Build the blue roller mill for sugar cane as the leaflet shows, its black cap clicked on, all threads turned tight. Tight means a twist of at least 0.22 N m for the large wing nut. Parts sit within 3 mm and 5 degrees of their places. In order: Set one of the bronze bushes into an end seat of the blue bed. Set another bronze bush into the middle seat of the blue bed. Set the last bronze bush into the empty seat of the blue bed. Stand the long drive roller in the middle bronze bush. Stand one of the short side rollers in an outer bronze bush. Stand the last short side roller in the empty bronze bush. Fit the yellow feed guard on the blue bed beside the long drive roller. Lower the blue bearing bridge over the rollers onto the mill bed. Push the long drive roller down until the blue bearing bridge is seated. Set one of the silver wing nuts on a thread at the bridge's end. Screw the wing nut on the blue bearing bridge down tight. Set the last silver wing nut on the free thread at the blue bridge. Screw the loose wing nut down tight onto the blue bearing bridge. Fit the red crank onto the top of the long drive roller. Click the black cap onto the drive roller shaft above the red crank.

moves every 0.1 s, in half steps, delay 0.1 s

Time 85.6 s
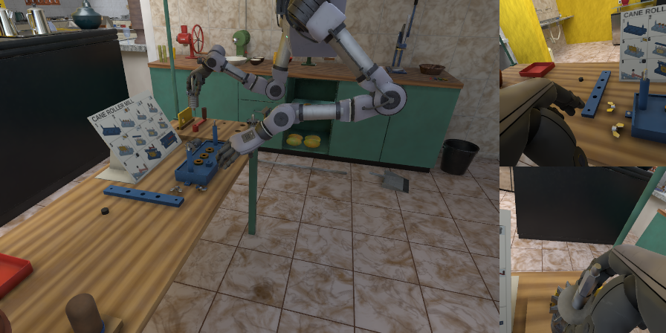C529 R428602623477595479432500574047t514517624i523579625m505579626r488543556l472540551e528592598 L487620477476590535592510538096t515512623i526395624m505394625r484394622l460398603e601564466

B503556500
B504561501
R498492499 B504566501
B504570500
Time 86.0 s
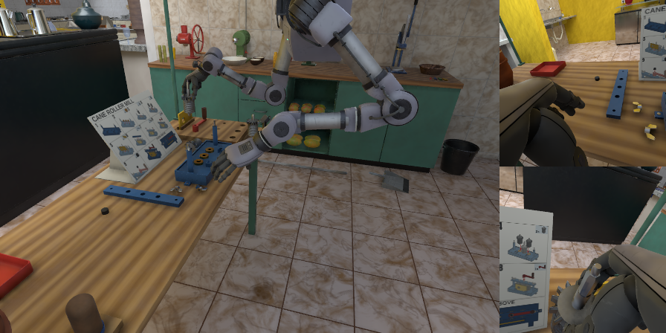C529 R426602600477595479432500573047t514517624i523579625m505579626r488543556l472540551e526592573 L485620453476590535592510538096t515512623i526395624m505394625r484394622l460398603e599565442

B504571500
B505568500
B505567500
B504562500
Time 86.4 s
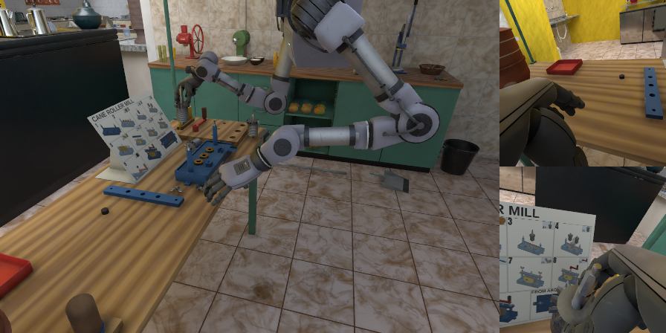C529 R424602570477595479432500573047t514517624i523579625m505579626r488543556l472540551e523592544 L483620424476590535592510538096t515512623i526395624m505394625r484394622l460398603e597564413

B503556500
B503547500
B502537500
B502527500
